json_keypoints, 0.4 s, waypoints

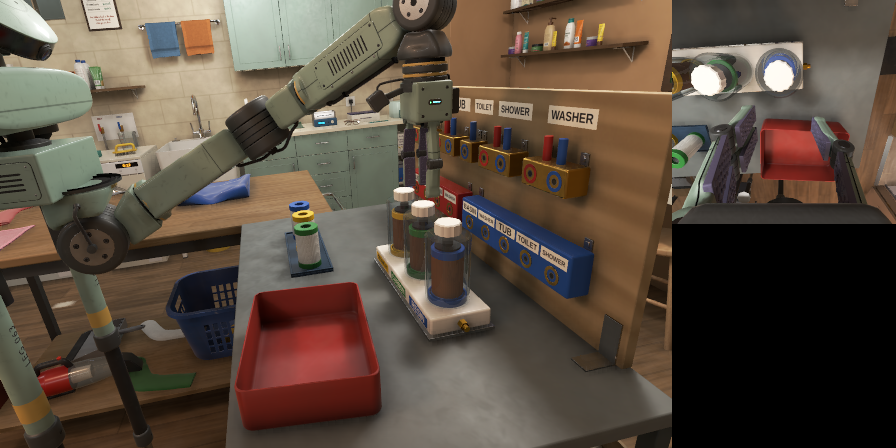R 802 -156 265, -1 -1 -100, 0 -100 1, 60. Base. Camera 597 -746 435, 9 93 -35, 99 -13 -9
{"arm": {"points": [803.6, -155.2, 385.1, 802.1, -115.8, 264.8, 802.0, -196.2, 265.3]}, "base": [0.0, 0.0, 0.000]}

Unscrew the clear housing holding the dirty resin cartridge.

{"arm": {"points": [834.3, -139.2, 376.0, 834.4, -99.3, 255.9, 834.3, -179.8, 256.1]}, "base": [-0.2, 0.0, 0.000]}
